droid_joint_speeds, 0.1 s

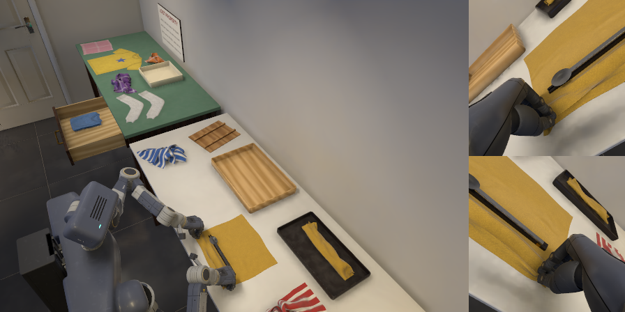R joints 55 45 -89 122 19 -89 50, 432 -131 816, 2 0 -100, 100 6 2, 0, tips 15 38 125, 21 50 125, 4 48 126, -12 47 122, -28 49 109. L joints 53 74 -104 122 32 -75 75, 434 139 816, 3 0 -100, -100 6 -3, 0, tips 13 -41 125, 21 -47 125, 4 -46 125, -12 -47 122, -28 -49 109. Torso joints 486. Base. Camera 108 -763 2159, 38 65 -66, 86 -50 0

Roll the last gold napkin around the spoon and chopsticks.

[0.00, 0.00, 0.00, 0.00, 0.00, 0.00, 0.00, 1.00, 0.000, 0.000, 0.000, 0.000, 0.000, 0.000, 0.000, 0.000, 0.000, 0.000, 0.000, 0.000, 0.000, 0.000, 0.000, -0.02, 0.05, 0.11, 0.06, 0.10, -0.08, -0.02, 0.94, -0.001, 0.131, 0.010, 0.010, -0.129, 0.020, -0.011, -0.151, 0.030, 0.000, -0.090, 0.000, -0.010, -0.070, 0.010, 0.000, 0.000, 0.000, 0.00]
